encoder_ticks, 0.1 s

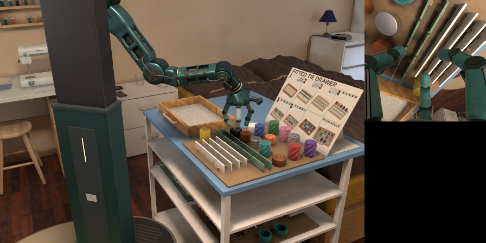R joints 85 28 71 26 -69 137, 167 -505 139, 0 0 -100, -70 71 0, 56, tips 0 -44 153, 28 16 153, -28 16 153. Torso joints 775. Base. Camera -1150 -758 724, 86 32 -39, 34 -94 -3
3019,2369,2858,2347,1265,3609,56,0,-44,153,28,16,153,-28,16,153,775,0,0,2048

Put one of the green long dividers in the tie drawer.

3019,2368,2870,2345,1257,3613,33,0,-31,152,17,10,152,-17,10,152,751,0,0,2048
